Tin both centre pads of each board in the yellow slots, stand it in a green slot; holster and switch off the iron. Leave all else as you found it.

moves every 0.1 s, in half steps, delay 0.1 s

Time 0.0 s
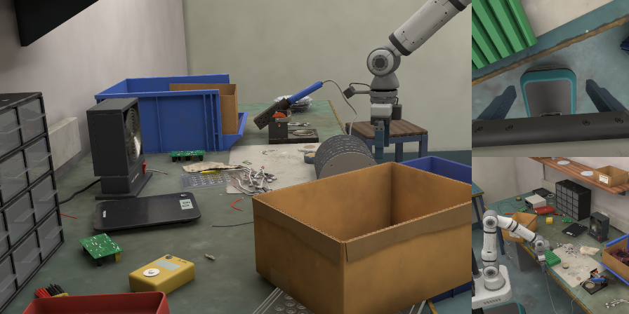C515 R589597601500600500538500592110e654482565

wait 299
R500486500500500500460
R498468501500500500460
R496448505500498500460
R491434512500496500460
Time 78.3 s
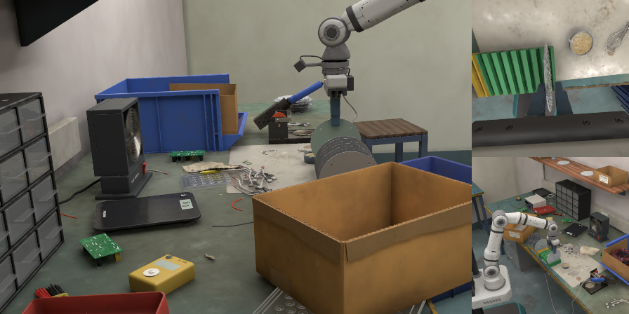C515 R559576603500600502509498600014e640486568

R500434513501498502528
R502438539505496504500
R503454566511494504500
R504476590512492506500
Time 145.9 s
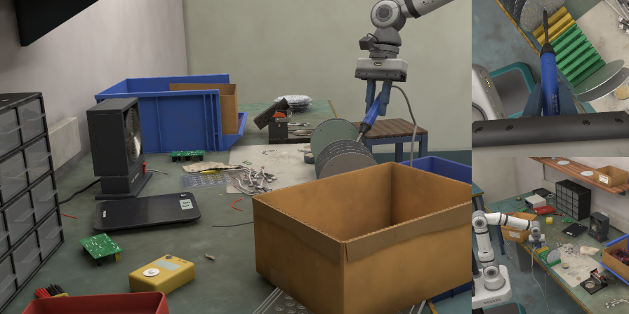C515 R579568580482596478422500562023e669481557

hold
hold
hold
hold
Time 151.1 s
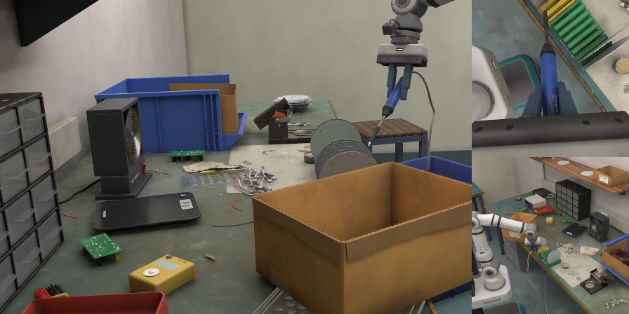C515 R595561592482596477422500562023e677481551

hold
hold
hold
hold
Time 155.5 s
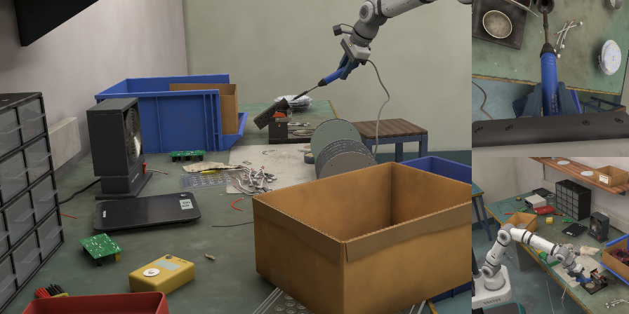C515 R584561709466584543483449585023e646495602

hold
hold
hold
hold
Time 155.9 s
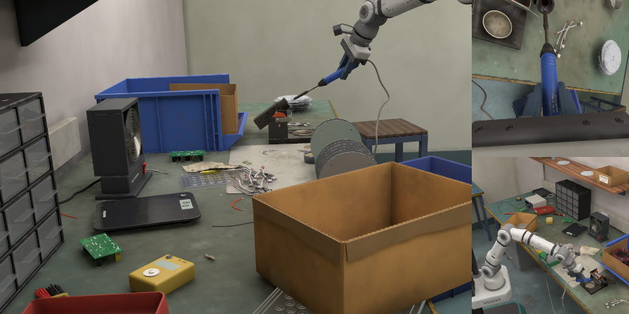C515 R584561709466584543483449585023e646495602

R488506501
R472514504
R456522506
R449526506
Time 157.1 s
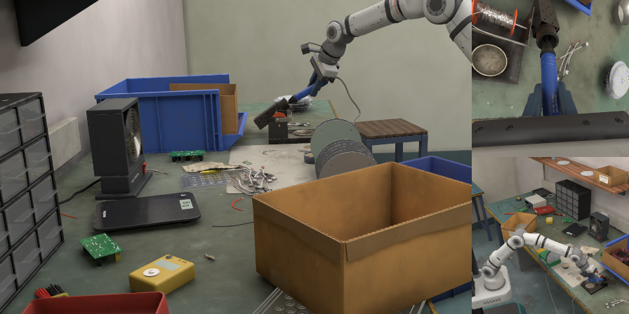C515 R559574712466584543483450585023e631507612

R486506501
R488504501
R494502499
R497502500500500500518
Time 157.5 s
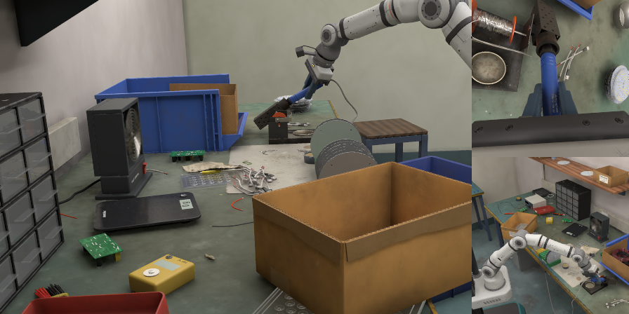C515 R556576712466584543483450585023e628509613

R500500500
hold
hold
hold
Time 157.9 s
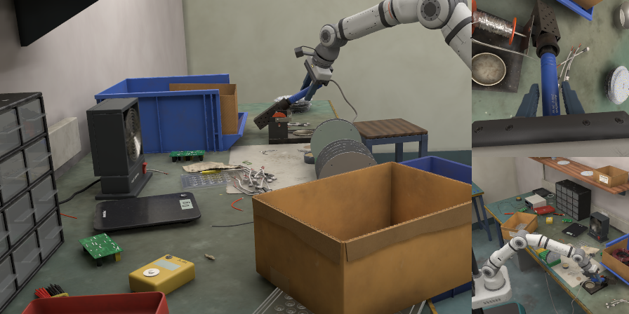C515 R555576712466584543483450585040e628509613

hold
hold
hold
hold
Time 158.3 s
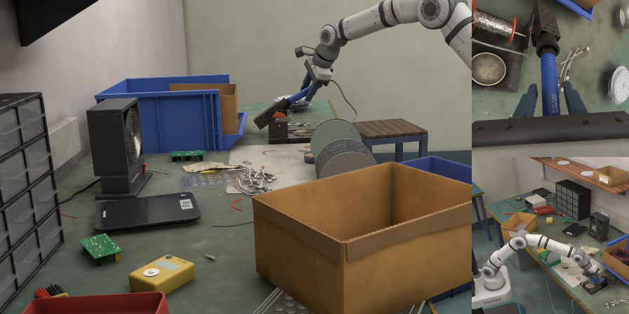C515 R555576712466584543483450585041e628509613

hold
hold
hold
hold
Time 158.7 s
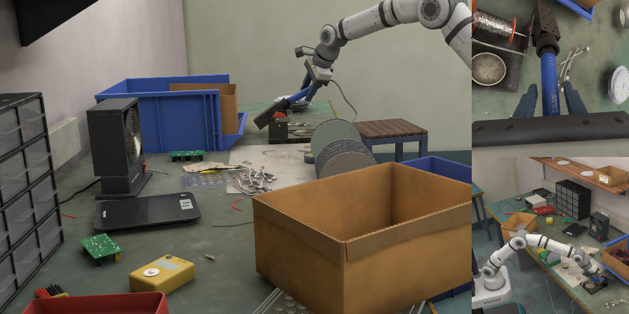C515 R555576712466584543483450585041e628509613

R505486494
R512472486
R520452474
R523442464500500500479
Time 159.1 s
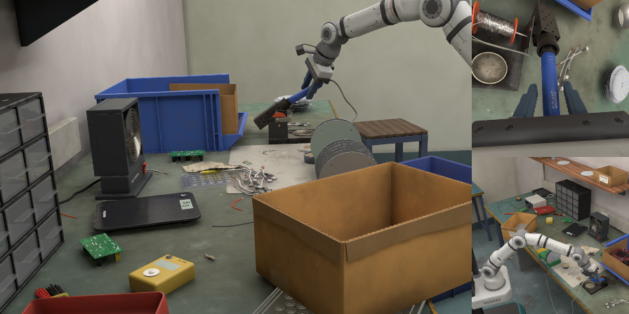C515 R557572710466584543483450585041e630505610

R522442447497502500500
R517452431496504498500
R508470415494504495500
R501486400491506495500
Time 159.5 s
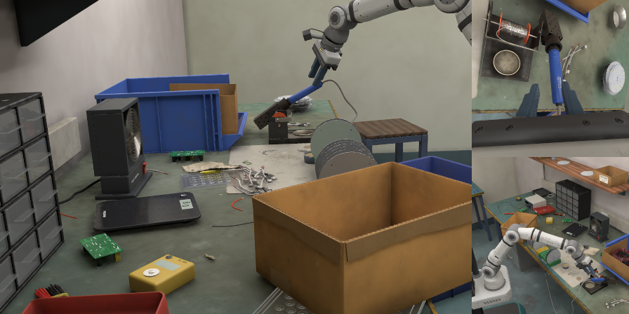C515 R561562700467584543484451586030e635498602

R498498396488508494500
R496500394488508494500
R495500392488506494500
R495498392488506494500
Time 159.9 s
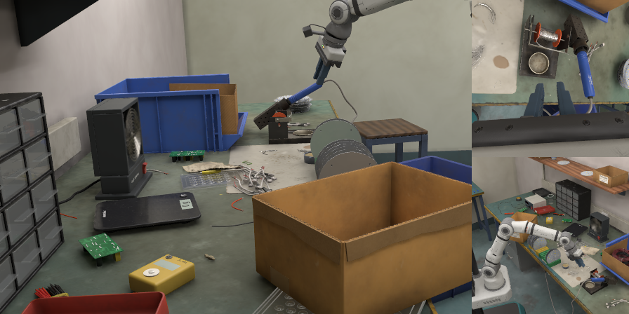C515 R561560678473588538487458590020e639491589

R495498392488508494500
R496500394489508493500
R495500392489506493500
R496500394488506494500
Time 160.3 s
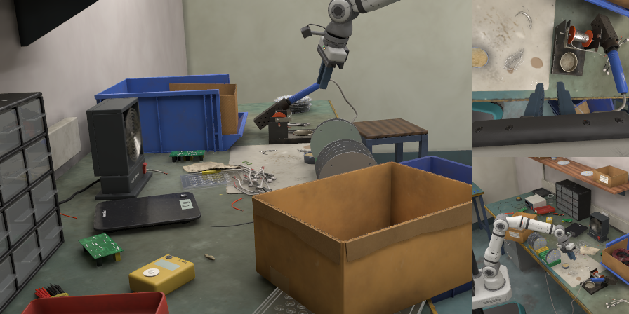C515 R560560652479593532491466594020e643486576

R496500394487508493500
R495500392487508493500
R494500391488508494500
R495498392488506494500
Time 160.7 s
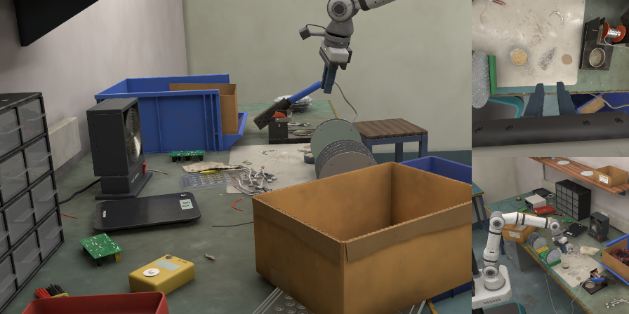C515 R559560632485596525494473596020e645485571

R496498394488506494500
R495500392488508494500
R495500392488508494500
R495498392488508494500
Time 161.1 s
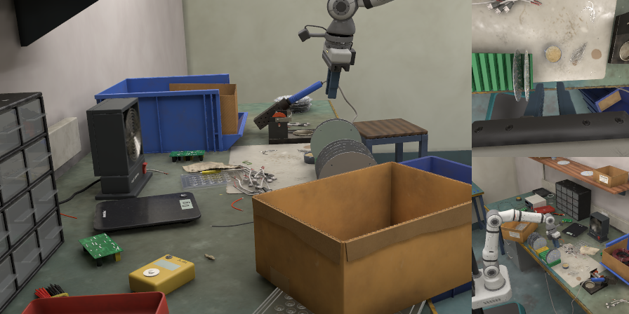C515 R558560609490598518499481598020e648483565

R495498392488506494500
R494500391488506494500
R492504392488508494500
R494506394489506496500
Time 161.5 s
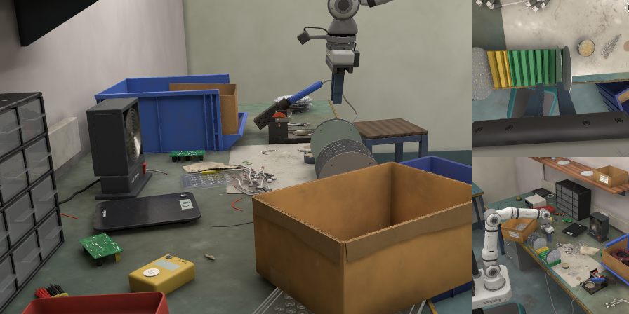C515 R557560586495599511503489599020e649483561

R494514394489506496500
R495520398490506497500
R493524409492504496500
R494524424
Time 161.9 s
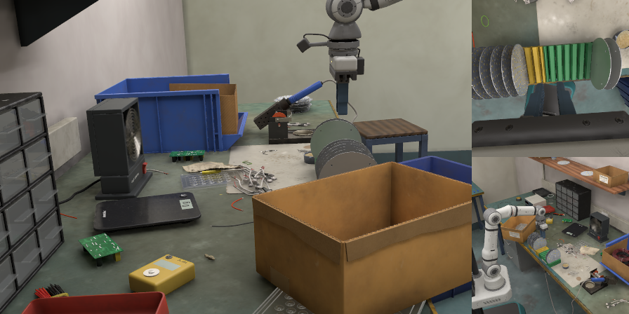C515 R556563563499600505508496600020e647483557

R493520445496502498500
R496514465
R498506484
R501502494
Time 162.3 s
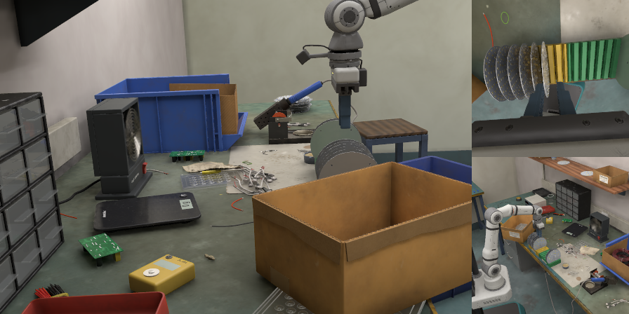C515 R555567550501600502509498600020e644484555

hold
hold
hold
hold
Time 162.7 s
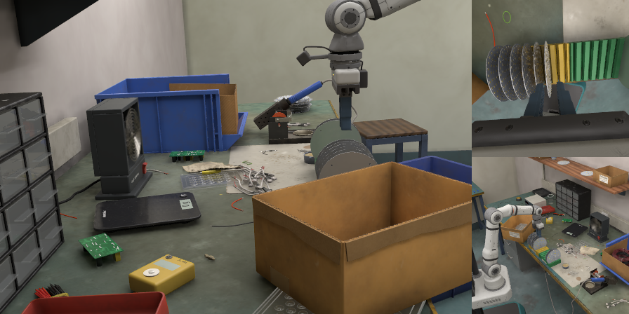C515 R555567550500600502509498600020e644484555

hold
hold
hold
hold
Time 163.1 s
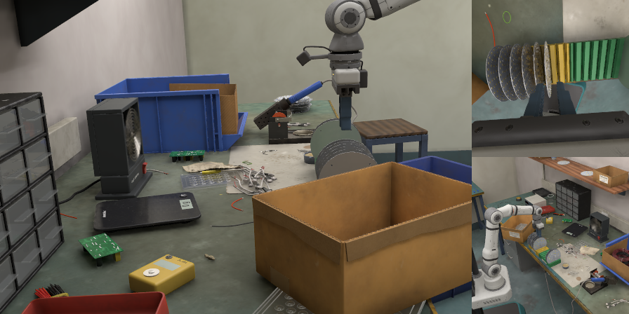C515 R555567550500600502509498600020e644484555

hold
hold
R499510498
R497522500
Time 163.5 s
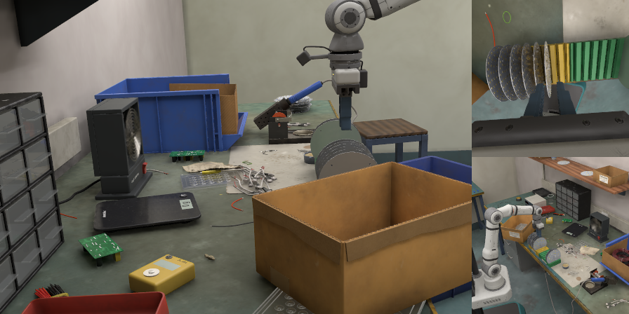C515 R555567550500600502509498600020e644484555

R497530500
R499530498
R499528498
R500524500
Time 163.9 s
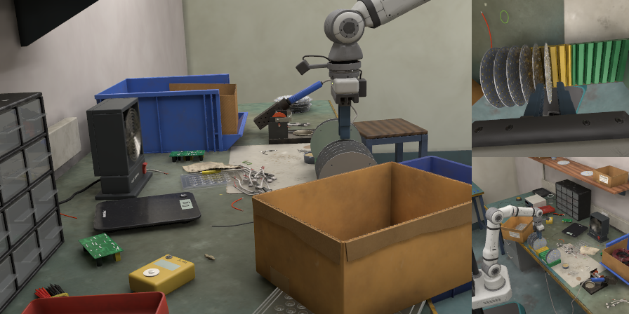C515 R554574549500600502509498600020e641485554

R501522502
R501520502
R500512500
hold
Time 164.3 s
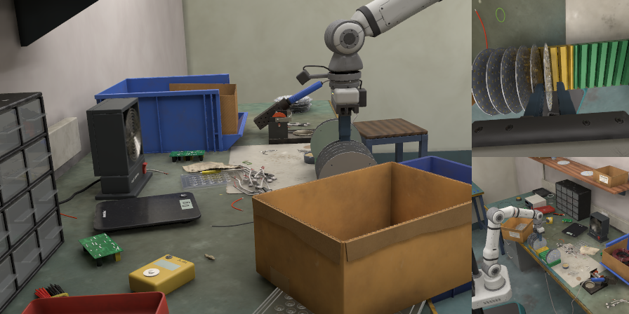C515 R554578550500600502509498600020e640485554

hold
R500500500500500500481
hold
hold
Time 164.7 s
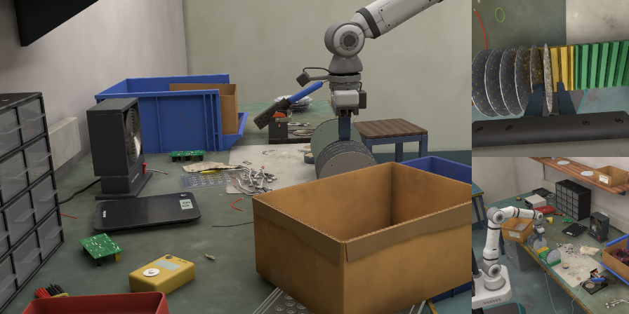C515 R554578550500600502509498600020e640485554

R500498500
hold
hold
hold
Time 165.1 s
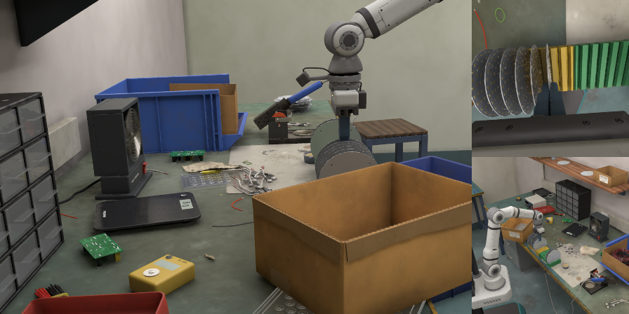C515 R554578550500600502509498600001e640485554

hold
hold
hold
R500500500
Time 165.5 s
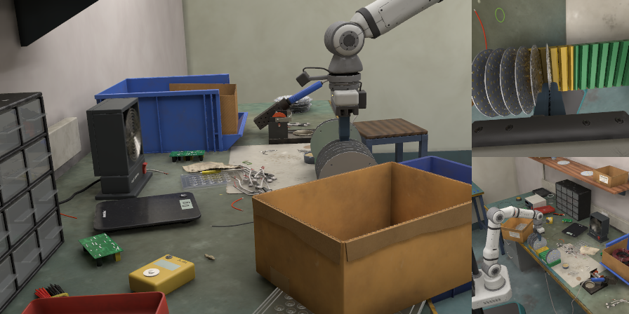C515 R554578550500600502509498600001e640485554

R500494500
R500478500
R500462500
R501446502
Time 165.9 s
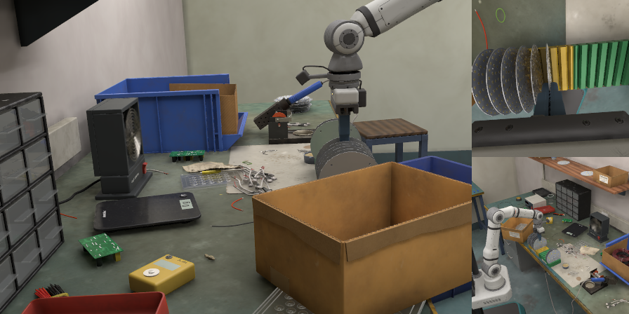C515 R554576550500600502509498600001e640485554

R503446513
R503460540
R505478569
R508490592
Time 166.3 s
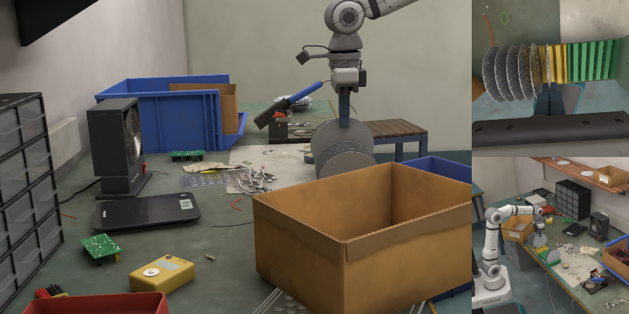C515 R554566553500600502509498600001e644484555

R511494605
R510498611
R509498607
R508500595
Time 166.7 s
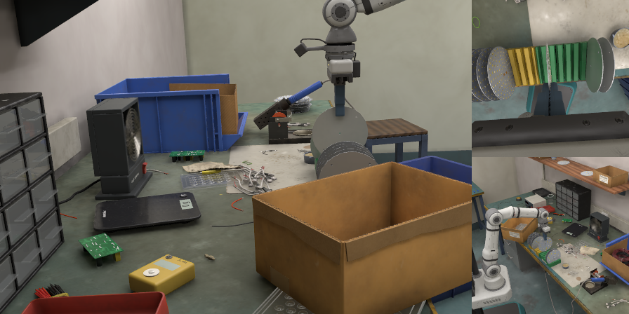C515 R556565575500600501509499600001e645484560

R506504576
R504514548
R503518523
hold
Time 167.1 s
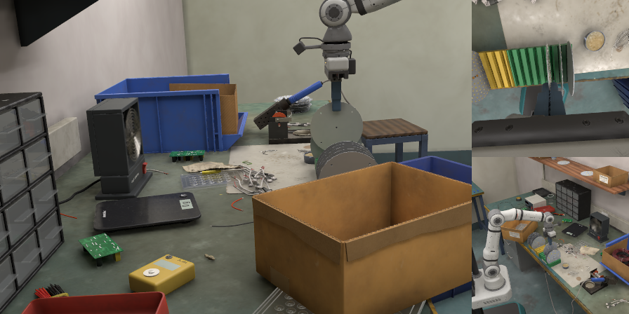C515 R558566591500600501509499600001e644484564

hold
R499500498
hold
R500500500
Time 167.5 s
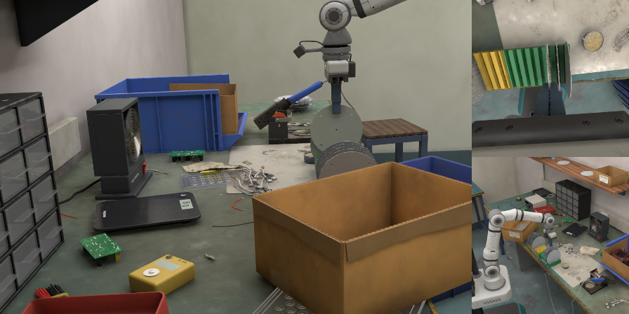C515 R558568592500600502509498600001e643484564

hold
hold
hold
hold
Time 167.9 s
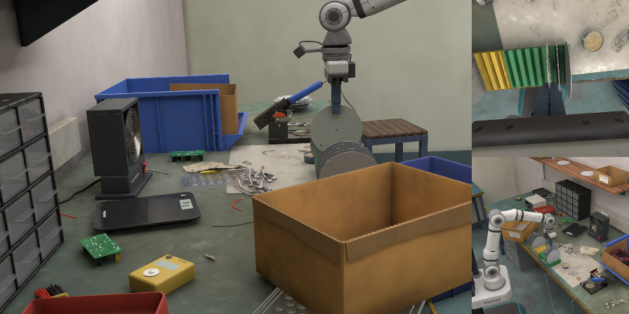C515 R558568592500600502509498600001e643485564

hold
hold
hold
hold
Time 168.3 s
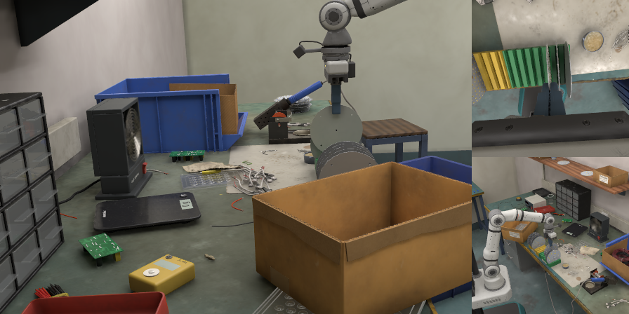C515 R558568592500600502509498600001e643484564

hold
R502508499
R503518500
R503526500
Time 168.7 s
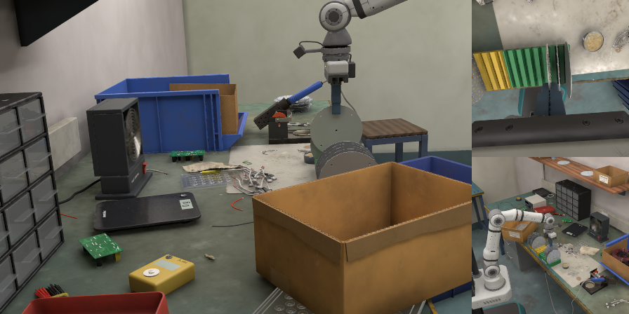C515 R558569592500600502509498600001e643485565

R501530502
R500530500
R500526500
R500520500
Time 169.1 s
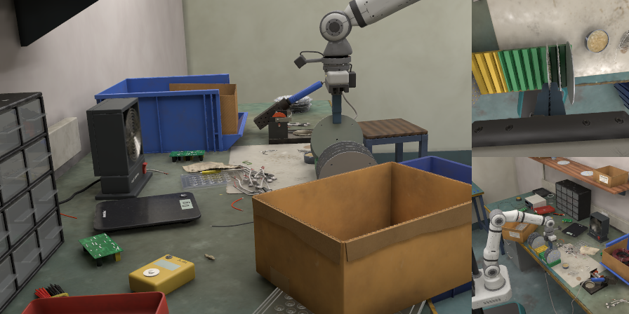C515 R558575592500600502509498600001e642485565

R500514500
hold
R500502500500500500513
hold
